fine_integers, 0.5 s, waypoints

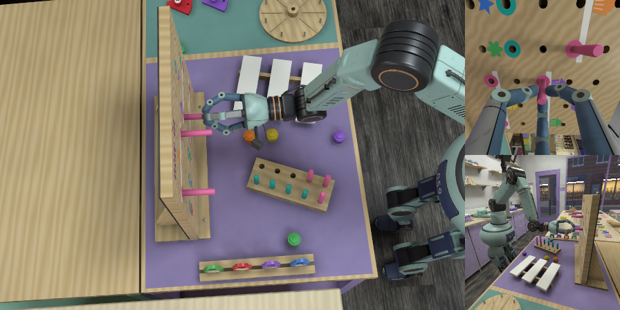R 670 -186 241, 100 2 -3, 3 -50 87, 13, tips 0 -16 144, 12 7 144, -12 7 144. Base. Camera 573 342 1368, 3 -35 -94, -100 6 -6
67002,-18643,24061,16021,9461,15788,1275,0,-1555,14408,1250,669,14355,-1152,683,14375,0,0,0

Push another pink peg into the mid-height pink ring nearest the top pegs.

60941,-17910,23434,18193,9582,14220,1501,0,-1667,14554,1462,825,14456,-1403,859,14497,3,0,0
